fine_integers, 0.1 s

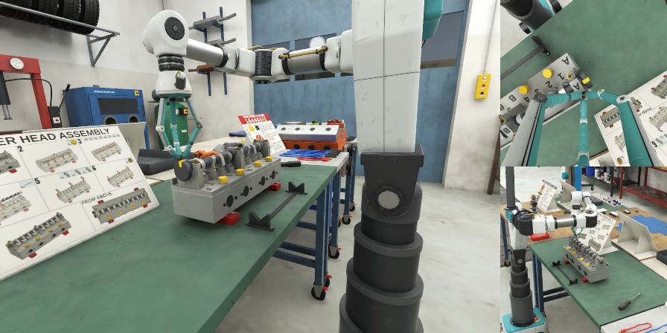R 480 95 975, 0 1 -100, 86 51 0, 8, tips 0 -11 199, 8 5 200, -9 5 199. Base. Camera -12 522 1083, 53 -82 -23, -84 -54 -4
48039,9499,97501,-15574,-27224,-70,760,0,-1054,19931,838,507,19976,-887,517,19933,0,0,0

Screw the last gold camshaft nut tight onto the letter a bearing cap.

48063,9431,97014,-12293,-28930,-83,758,0,-1059,19877,870,520,19987,-863,541,19941,-5,-4,1
